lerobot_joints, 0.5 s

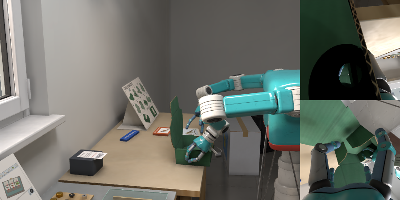R joints 59 63 -60 109 102 -55 -41, 440 -153 845, 1 62 -79, 1 79 62, 94, tips 0 -39 123, 76 0 121, 0 68 123, -76 0 121. L joints 85 36 -102 116 38 -84 65, 470 132 779, 62 14 -77, -57 75 -33, 13, tips 0 9 122, 24 0 122, 0 -18 122, -10 0 123. Torso joints 368. Base. Camera 280 1746 1410, 22 -95 -21, -98 -22 -1
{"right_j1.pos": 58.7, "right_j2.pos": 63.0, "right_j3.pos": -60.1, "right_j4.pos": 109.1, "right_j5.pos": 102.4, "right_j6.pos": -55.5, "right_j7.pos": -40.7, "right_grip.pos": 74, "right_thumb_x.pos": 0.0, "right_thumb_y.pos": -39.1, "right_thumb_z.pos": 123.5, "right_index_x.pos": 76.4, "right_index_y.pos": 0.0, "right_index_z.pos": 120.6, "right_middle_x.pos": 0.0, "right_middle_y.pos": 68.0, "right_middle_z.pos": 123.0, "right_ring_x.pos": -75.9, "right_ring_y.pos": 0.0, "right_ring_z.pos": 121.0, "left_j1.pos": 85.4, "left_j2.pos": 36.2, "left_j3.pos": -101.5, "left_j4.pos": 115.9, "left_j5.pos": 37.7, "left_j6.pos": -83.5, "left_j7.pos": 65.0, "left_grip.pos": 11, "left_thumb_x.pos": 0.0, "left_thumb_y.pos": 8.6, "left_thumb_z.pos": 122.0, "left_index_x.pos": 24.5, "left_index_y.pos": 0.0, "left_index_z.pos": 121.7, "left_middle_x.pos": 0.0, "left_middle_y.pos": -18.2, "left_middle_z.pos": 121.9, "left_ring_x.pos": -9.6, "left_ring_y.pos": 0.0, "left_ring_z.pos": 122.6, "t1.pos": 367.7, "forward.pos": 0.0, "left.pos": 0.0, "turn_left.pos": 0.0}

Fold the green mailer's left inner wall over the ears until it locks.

{"right_j1.pos": 54.8, "right_j2.pos": 59.4, "right_j3.pos": -60.1, "right_j4.pos": 105.1, "right_j5.pos": 102.4, "right_j6.pos": -52.3, "right_j7.pos": -45.9, "right_grip.pos": 74, "right_thumb_x.pos": 0.0, "right_thumb_y.pos": -38.8, "right_thumb_z.pos": 123.2, "right_index_x.pos": 95.0, "right_index_y.pos": 0.0, "right_index_z.pos": 108.9, "right_middle_x.pos": 0.0, "right_middle_y.pos": 68.4, "right_middle_z.pos": 123.3, "right_ring_x.pos": -95.5, "right_ring_y.pos": 0.0, "right_ring_z.pos": 109.3, "left_j1.pos": 85.4, "left_j2.pos": 36.3, "left_j3.pos": -101.5, "left_j4.pos": 116.0, "left_j5.pos": 37.6, "left_j6.pos": -83.5, "left_j7.pos": 65.1, "left_grip.pos": 0, "left_thumb_x.pos": 0.0, "left_thumb_y.pos": 6.1, "left_thumb_z.pos": 121.1, "left_index_x.pos": 24.6, "left_index_y.pos": 0.0, "left_index_z.pos": 121.6, "left_middle_x.pos": 1.0, "left_middle_y.pos": -14.6, "left_middle_z.pos": 121.1, "left_ring_x.pos": -7.4, "left_ring_y.pos": 2.0, "left_ring_z.pos": 121.6, "t1.pos": 367.7, "forward.pos": 0.0, "left.pos": 0.0, "turn_left.pos": 0.0}
